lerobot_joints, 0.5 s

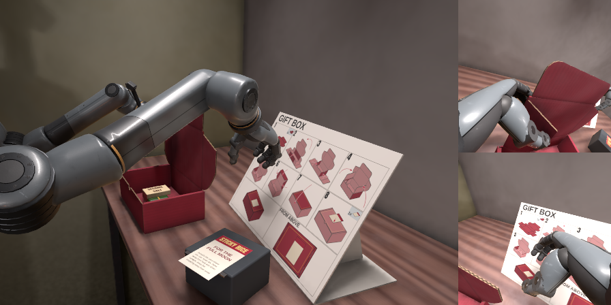R joints 46 43 -20 79 64 -66 31, 733 -229 193, -1 50 -87, 100 1 0, 51, tips 17 13 123, 27 81 124, 6 81 124, -16 81 121. L joints 28 13 -3 97 53 -64 40, 673 69 187, 0 -88 -47, -100 -1 1, 57, tips 17 -3 123, 26 -77 125, 6 -77 124, -15 -76 121. Torso joints 609. Base. Camera 336 -851 429, 47 83 -29, 87 -49 2
{"right_j1.pos": 46.0, "right_j2.pos": 43.1, "right_j3.pos": -19.9, "right_j4.pos": 79.2, "right_j5.pos": 64.2, "right_j6.pos": -66.3, "right_j7.pos": 30.7, "right_grip.pos": 54, "right_thumb_x.pos": 16.7, "right_thumb_y.pos": 12.8, "right_thumb_z.pos": 123.5, "right_index_x.pos": 26.7, "right_index_y.pos": 81.0, "right_index_z.pos": 124.4, "right_middle_x.pos": 5.6, "right_middle_y.pos": 80.6, "right_middle_z.pos": 124.3, "right_ring_x.pos": -15.6, "right_ring_y.pos": 81.0, "right_ring_z.pos": 120.9, "left_j1.pos": 27.9, "left_j2.pos": 13.2, "left_j3.pos": -3.5, "left_j4.pos": 97.0, "left_j5.pos": 53.5, "left_j6.pos": -63.6, "left_j7.pos": 40.4, "left_grip.pos": 60, "left_thumb_x.pos": 16.9, "left_thumb_y.pos": -2.8, "left_thumb_z.pos": 122.9, "left_index_x.pos": 26.3, "left_index_y.pos": -77.0, "left_index_z.pos": 124.7, "left_middle_x.pos": 5.6, "left_middle_y.pos": -76.5, "left_middle_z.pos": 124.4, "left_ring_x.pos": -15.2, "left_ring_y.pos": -76.0, "left_ring_z.pos": 121.3, "t1.pos": 609.1, "forward.pos": 0.0, "left.pos": 0.0, "turn_left.pos": 0.0}

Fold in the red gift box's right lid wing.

{"right_j1.pos": 46.0, "right_j2.pos": 43.1, "right_j3.pos": -19.8, "right_j4.pos": 79.0, "right_j5.pos": 64.3, "right_j6.pos": -66.3, "right_j7.pos": 30.5, "right_grip.pos": 54, "right_thumb_x.pos": 16.7, "right_thumb_y.pos": 12.7, "right_thumb_z.pos": 123.2, "right_index_x.pos": 26.9, "right_index_y.pos": 81.0, "right_index_z.pos": 124.4, "right_middle_x.pos": 5.6, "right_middle_y.pos": 80.7, "right_middle_z.pos": 124.2, "right_ring_x.pos": -15.6, "right_ring_y.pos": 81.2, "right_ring_z.pos": 120.9, "left_j1.pos": 36.6, "left_j2.pos": 24.7, "left_j3.pos": -3.3, "left_j4.pos": 103.1, "left_j5.pos": 50.3, "left_j6.pos": -79.6, "left_j7.pos": 45.9, "left_grip.pos": 52, "left_thumb_x.pos": 16.6, "left_thumb_y.pos": -12.0, "left_thumb_z.pos": 124.0, "left_index_x.pos": 26.0, "left_index_y.pos": -77.9, "left_index_z.pos": 124.1, "left_middle_x.pos": 5.6, "left_middle_y.pos": -77.1, "left_middle_z.pos": 124.4, "left_ring_x.pos": -15.6, "left_ring_y.pos": -77.1, "left_ring_z.pos": 121.4, "t1.pos": 609.2, "forward.pos": 0.0, "left.pos": 0.0, "turn_left.pos": 0.0}
